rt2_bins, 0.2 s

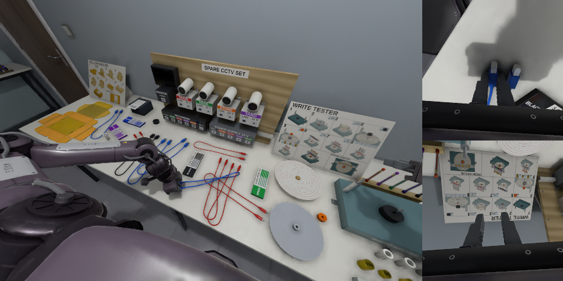R 553 -355 316, 76 20 -61, -25 97 0, 26. L 342 293 16, 12 -17 -98, 80 59 0, 12. Base. Head 24 46. Camera 127 32 653, 63 28 -72, 41 -91 0

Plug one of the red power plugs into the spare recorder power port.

0 128 128 128 128 128 128 195 127 132 134 131 124 124 255 128 128 128 128 128
